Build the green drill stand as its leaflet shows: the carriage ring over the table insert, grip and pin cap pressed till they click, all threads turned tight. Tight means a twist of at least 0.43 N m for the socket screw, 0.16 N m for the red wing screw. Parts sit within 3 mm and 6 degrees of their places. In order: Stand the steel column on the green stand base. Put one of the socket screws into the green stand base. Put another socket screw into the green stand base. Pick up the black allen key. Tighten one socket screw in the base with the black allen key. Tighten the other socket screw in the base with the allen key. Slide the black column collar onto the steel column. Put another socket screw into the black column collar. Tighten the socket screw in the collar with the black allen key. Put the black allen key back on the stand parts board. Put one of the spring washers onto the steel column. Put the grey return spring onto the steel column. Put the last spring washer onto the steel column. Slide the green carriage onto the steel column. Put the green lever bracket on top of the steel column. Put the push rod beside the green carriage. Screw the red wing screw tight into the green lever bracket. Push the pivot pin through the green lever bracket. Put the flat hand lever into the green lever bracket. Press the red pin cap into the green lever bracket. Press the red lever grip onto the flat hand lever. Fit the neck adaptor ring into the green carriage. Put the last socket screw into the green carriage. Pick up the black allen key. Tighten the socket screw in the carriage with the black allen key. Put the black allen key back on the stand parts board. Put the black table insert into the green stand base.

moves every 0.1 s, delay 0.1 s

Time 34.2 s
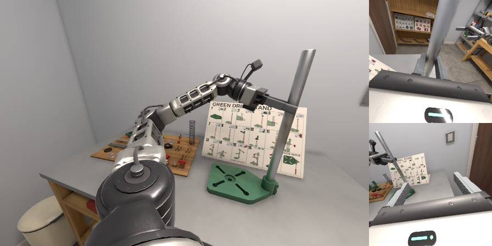C520 R606526249530509595595500470110e576540128 L575520333576527441439500421024e469538354 E572520

L499505500
L499512500
L500515499
L500515499
L500514500
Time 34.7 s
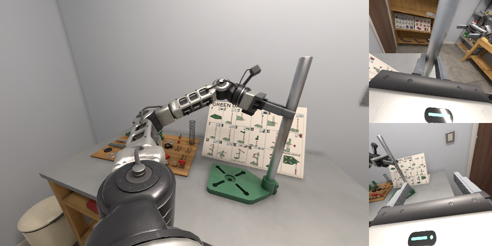C520 R606526249530509595595500470110e576540128 L575525333577526441439500421024e467538354 E572520

L500513500
L500510499
L500507499
L500504500
hold
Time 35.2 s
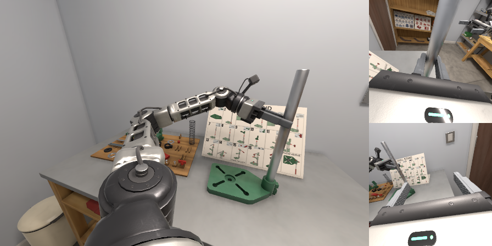C520 R606526249530509595595500470110e576540128 L575531333576526441439500421024e465538353 E572520

L499500500
hold
L500500499500500500514
hold
hold
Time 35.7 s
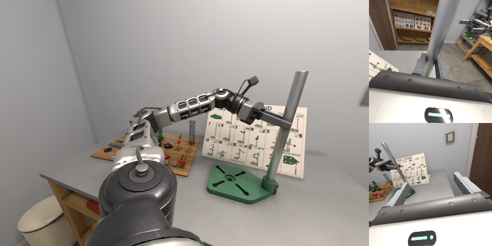C520 R606526249530509595595500470110e576540128 L575531333577526441439500421032e465538353 E572520

hold
R497500499 L498500502
R484500495 L491497507
R469499491 L482494514
R464499489 L477492517
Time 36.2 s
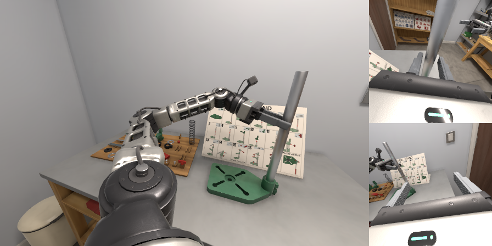C520 R602526248530509595595500470110e573540126 L572531335576526441439500421038e462538353 E572520

R468499491 L479493516
R481500495 L488496509
L496498503
hold
hold
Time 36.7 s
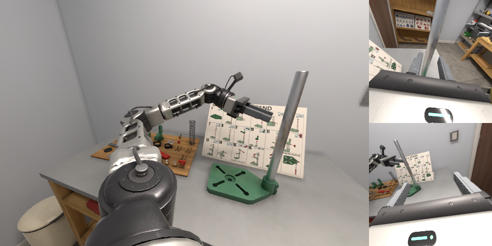C520 R591525244530509595595500470110e571540123 L565528340577526441439500421038e458537351 E572520

hold
R500495500e499493499 L500495500e501497500
R500487500e500486500 L500487500e501491501
R500479500e501482501 L500479500e502485501
R500479500e501481501 L500479500e502482501
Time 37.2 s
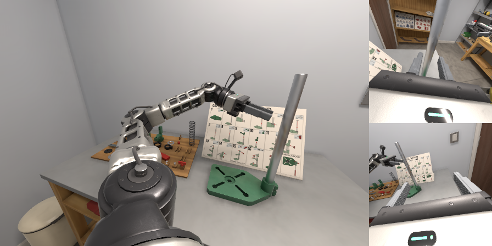C520 R591524244530509595595500470110e571540123 L565527340576526441439500421038e459539351 E572520

R500480500e500481500 L500481500e501482500
R500483500e500483500 L500483500e500482500
R500483500e500483500 L500483500e500482500
R500485500e499483499 L501485500e499482500
R499491500e499487499 L500491500e498484499
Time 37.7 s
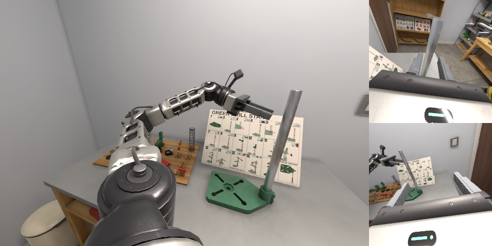C520 R591524244530509595595500470110e571539123 L565527340576526441439500421038e459538352 E572520

L500497500
R500500500
hold
hold
hold
B500500503
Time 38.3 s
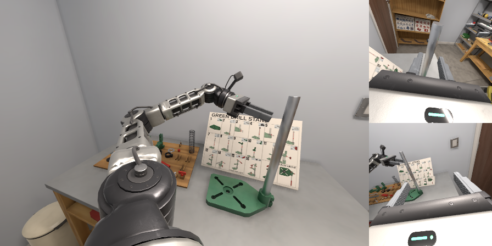C520 R591525244530509595595500470110e570540123 L565528340576526441439500421038e458538351 E572520

B500500510
B500500520
B500500530
L499500501 B500500538
R500500501 B500500546
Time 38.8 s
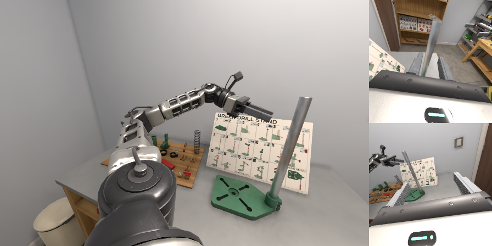C520 R591525244530509595595500470110e571540123 L565528340576526441439500421038e458538351 E572520

B500500554
L499500500 B500500561
B500500567
B500500572
B500500576
